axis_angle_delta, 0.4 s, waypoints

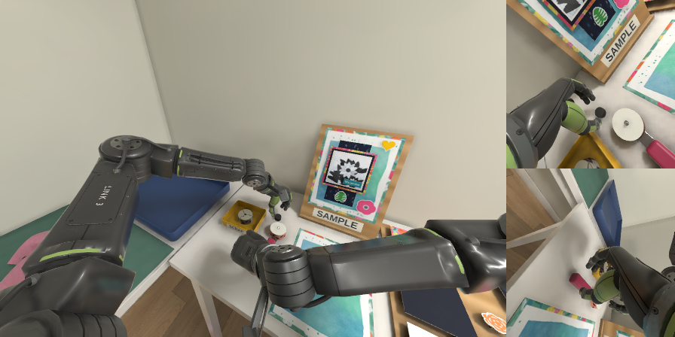R 332 160 59, 49 -3 -87, 7 100 0, 42, tips 15 18 125, 24 75 126, 6 75 125, -10 41 66, -21 39 59. L 548 174 48, 1 0 -100, -91 41 -1, 39, tips 15 -19 124, 23 -74 125, 6 -74 125, -10 -41 65, -21 -39 59. Base. Camera 102 44 494, 76 40 -51, 47 -88 0

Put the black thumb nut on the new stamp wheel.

right position: 0.1 0.0 0.0; gripper: 4.3; thumb: -0.1 0.0 0.0; index: 0.0 0.1 0.0; ring: 0.0 0.0 0.0; little: 0.0 0.0 0.0
left position: -0.1 0.0 -0.3; rotation: 0.15 -0.77 -0.62 0.1; gripper: 4.2; thumb: 0.0 0.1 0.0; index: 0.0 -0.1 0.0; middle: 0.0 -0.1 0.0; ring: 0.0 0.0 0.0; little: 0.0 0.0 0.1
base: 0.0 0.0 0.0
